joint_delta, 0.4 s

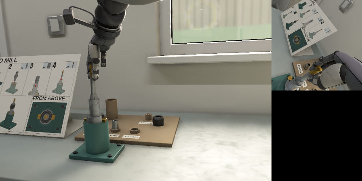R joints 100 78 82 134 -104 -51 37, 423 -121 999, -1 16 -99, 89 46 7, 3, tips 12 31 104, 20 50 105, 5 43 105, -8 36 47. Torso joints 783. Base. Camera -113 -314 1051, 97 16 -17, 16 -99 -4

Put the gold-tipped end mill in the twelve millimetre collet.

R475500475503452530516497t501508498i499493498m500499500r500500500 B500500500
